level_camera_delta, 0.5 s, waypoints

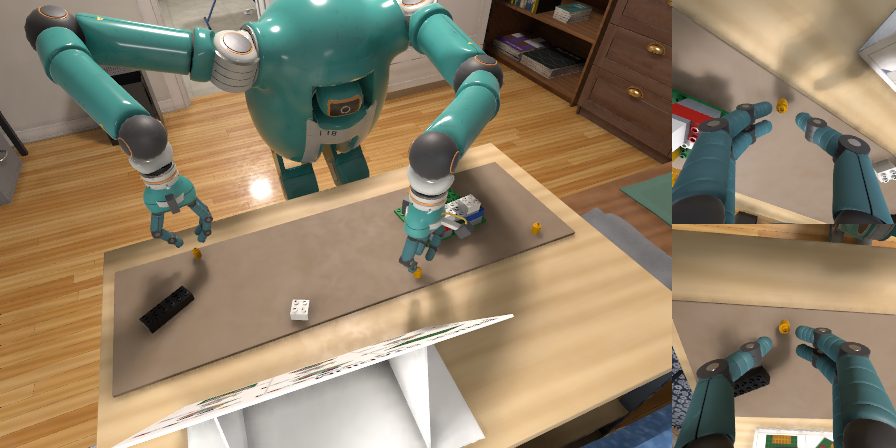R -329 585 576, 1 100 0, 89 -1 46, 26, tips 0 -22 145, 12 21 147, -12 21 147. L 127 594 506, 0 100 0, -63 0 -78, 25, tips 0 22 146, 12 -21 147, -12 -21 146. Base. Camera 1436, -3 70 71, 100 5 0

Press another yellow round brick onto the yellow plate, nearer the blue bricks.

R498509500500500500501t500501500i500500500m500501500 L500500500500500500499t500500500i500500500m500501500 B500500500
